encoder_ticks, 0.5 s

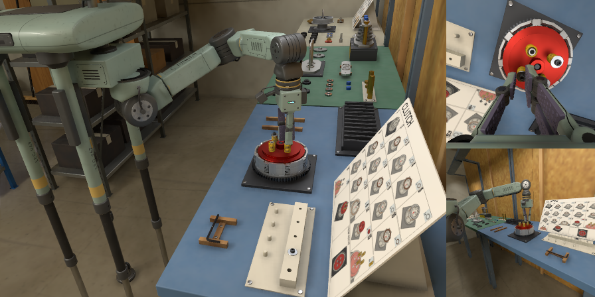R joints -50 110 79 99 68 97 107, 710 -28 134, 0 0 -100, -35 94 0, 15. Torso joints 616. Base. Camera 834 -919 605, -29 82 -49, 95 29 -8
1480,3301,2948,3179,2827,3151,3261,15,616,0,0,2048

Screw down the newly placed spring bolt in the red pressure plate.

1472,3323,2968,3179,2808,3125,2505,15,617,0,0,2048
